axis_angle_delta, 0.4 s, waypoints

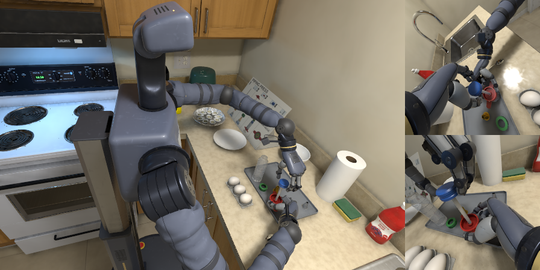R 544 -51 960, -12 82 -56, 99 15 0, 31, tips 16 15 124, 16 77 125, 6 45 63, -10 43 56, -22 42 51. L 543 -47 1076, 0 0 -100, -22 98 0, 51, tips 15 -14 124, 24 -79 125, 7 -80 126, -10 -41 64, -22 -39 58. Base. Camera 50 -524 1719, 21 77 -61, 98 -20 9

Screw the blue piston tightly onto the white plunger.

right position: 0.0 0.0 -0.2; rotation: -0.65 0.75 0.13 0.2; gripper: 1.6; thumb: 0.0 2.2 -0.4; index: 0.1 -2.2 -0.5; ring: 0.0 0.0 0.0; little: 0.1 -0.1 0.1
left position: 0.0 0.0 0.0; rotation: 0.00 0.01 1.00 37.7; gripper: 5.0; thumb: 0.0 0.1 0.0; index: 0.0 0.0 0.0; middle: 0.0 0.0 0.0; ring: 0.0 0.0 0.1; little: 0.0 0.0 0.1
base: 0.0 0.0 0.0
